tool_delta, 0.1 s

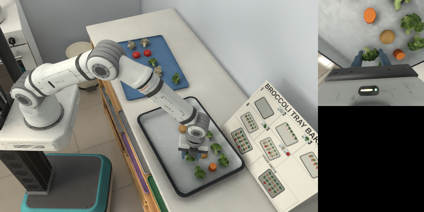R 165 987 541, 1 100 0, 99 -1 -12, 47. Base. Camera 1030, 3 78 63, 100 -4 0

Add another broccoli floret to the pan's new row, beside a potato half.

R500500516500500500496 B500500500
